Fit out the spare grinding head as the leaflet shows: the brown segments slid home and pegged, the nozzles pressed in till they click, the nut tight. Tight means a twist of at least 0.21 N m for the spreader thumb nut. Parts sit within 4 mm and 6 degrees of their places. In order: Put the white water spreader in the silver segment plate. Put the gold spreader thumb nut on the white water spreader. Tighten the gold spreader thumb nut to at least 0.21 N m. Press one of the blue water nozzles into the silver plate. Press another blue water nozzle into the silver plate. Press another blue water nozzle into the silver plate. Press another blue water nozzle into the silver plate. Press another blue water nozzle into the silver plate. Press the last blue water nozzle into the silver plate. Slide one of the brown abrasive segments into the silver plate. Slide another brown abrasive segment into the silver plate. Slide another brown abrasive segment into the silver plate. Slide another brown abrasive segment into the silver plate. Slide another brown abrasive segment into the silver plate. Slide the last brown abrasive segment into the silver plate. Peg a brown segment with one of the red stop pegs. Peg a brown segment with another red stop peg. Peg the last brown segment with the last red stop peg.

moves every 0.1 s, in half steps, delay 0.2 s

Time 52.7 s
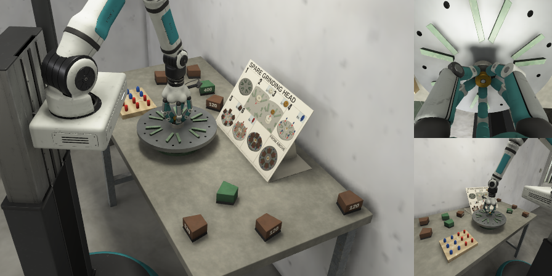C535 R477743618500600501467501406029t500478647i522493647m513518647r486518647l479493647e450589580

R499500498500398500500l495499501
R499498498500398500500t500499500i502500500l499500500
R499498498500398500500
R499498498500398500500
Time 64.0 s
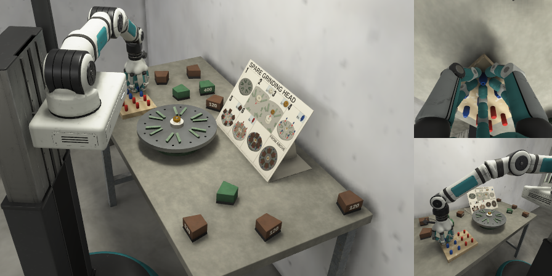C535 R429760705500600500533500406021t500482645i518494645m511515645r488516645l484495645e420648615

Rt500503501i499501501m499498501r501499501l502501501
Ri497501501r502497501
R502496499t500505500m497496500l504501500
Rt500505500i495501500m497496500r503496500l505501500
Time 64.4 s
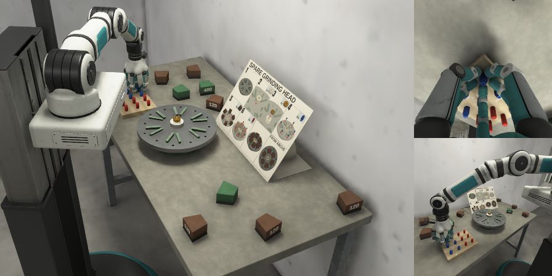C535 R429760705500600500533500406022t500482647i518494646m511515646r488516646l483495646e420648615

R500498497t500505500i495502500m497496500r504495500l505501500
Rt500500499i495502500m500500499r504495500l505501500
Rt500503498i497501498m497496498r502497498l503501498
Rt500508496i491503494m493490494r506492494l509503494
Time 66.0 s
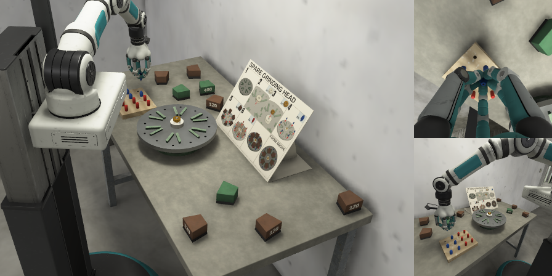C535 R436740698500600501533500406010t500488647i513496646m508511647r492511647l488496646e422626612

R595494410
R595494410
R595494410
R593494411
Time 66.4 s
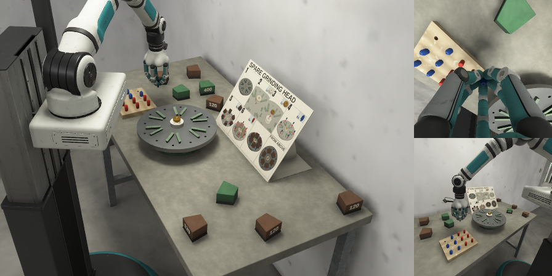C535 R456738679500600501533501406010t500488647i513496646m508511647r492511647l488496646e433611604

R593494411
R595494413
R595494413
R592496412
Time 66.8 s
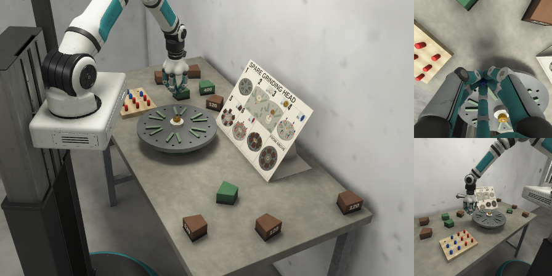C535 R477737660500600501533501406010t500488647i513496646m508511647r492511647l488496646e444603596

R584496418
R574498428
R562500442
R548504454
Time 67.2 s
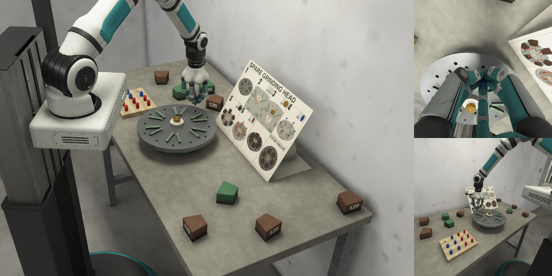C535 R497737642500600501533501406010t500488647i513496646m508511647r492511647l488496646e454599587

R532508466
R521508477
R509504488
hold
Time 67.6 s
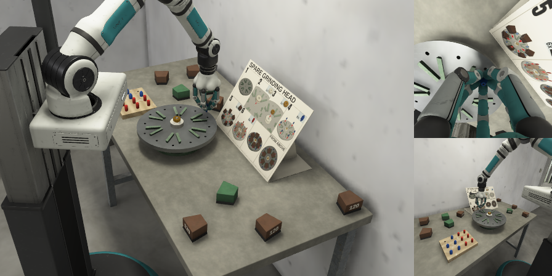C535 R507739633500600500533500406010t500488647i513496646m508511647r492511647l488496646e461600582

hold
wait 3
R496498498
hold
hold
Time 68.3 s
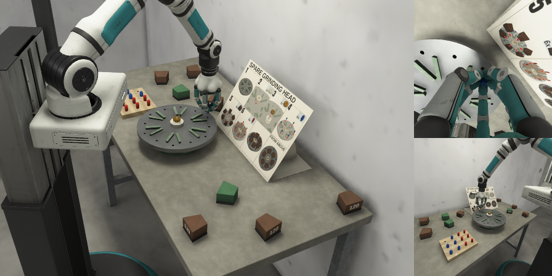C535 R507739633500600500533500406010t500488647i513496646m508511647r492511647l488496646e461600582

hold
R497508500
R497518500
R497518500
R499512498
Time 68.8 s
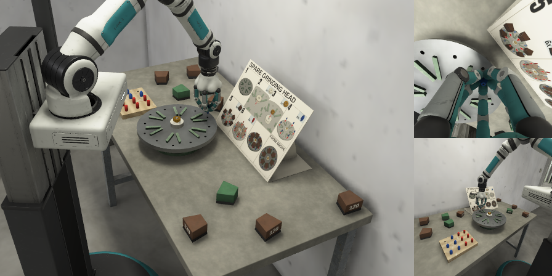C535 R507740633500600500533500406010t500488647i513496646m508511647r492511647l488496646e462600582

R498508497
R498506497
R496506498
R497506500
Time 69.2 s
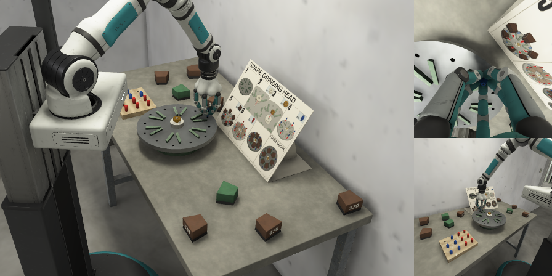C535 R507743633500600500533500406010t500488647i513496646m508511647r492511647l488496646e462603583

hold
hold
R498500497
hold
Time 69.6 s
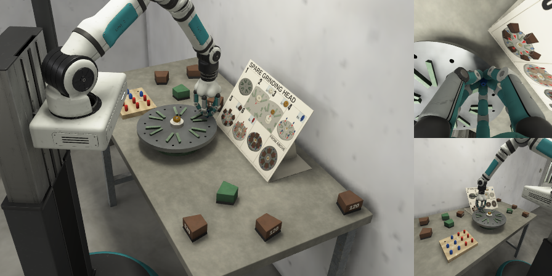C535 R507745633500600500533500406010t500488647i513496646m508511647r492511647l488496646e463604584

hold
R499506498
R499512498
R498514497
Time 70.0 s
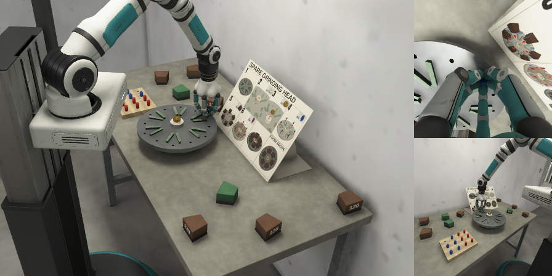C535 R507745633500600500533500406010t500488647i513496646m508511647r492511647l488496646e463604584

R496514498
R496516498
R498516497t500514492r511483487l518505489
hold
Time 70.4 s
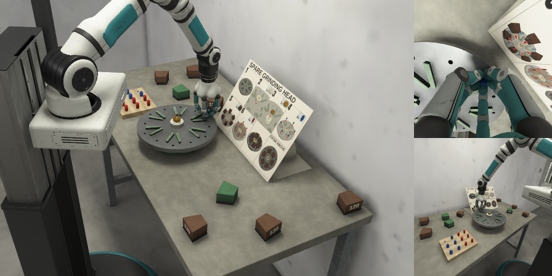C535 R507746633500600500533500406010t500488646i513496646m508511647r492511646l488496646e463605584

hold
R499504498t500507496i490503494m494491494r506491494l509502495
R499500498t500501500i499500500m500499500r500500501l501500500
R499498498t500499500i501500500m500501500r500501500l499500500
R498498497
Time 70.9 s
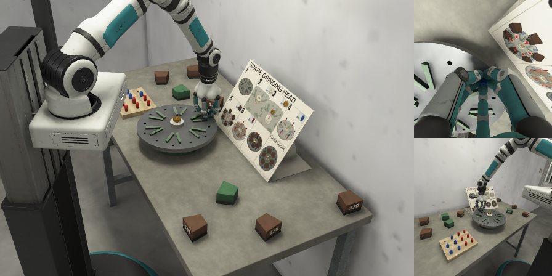C535 R507747633500600500533500406010t500488647i513496646m508511647r492511646l488496646e463605585

R498494497t500499499i501500499m500500499r500500499l500500499
R499488498m501500499r499500499l499500499
R499466498t500495499i504498499m503503499r497504499l496498499
R492448503t500495500i504498500m503504500l495498500
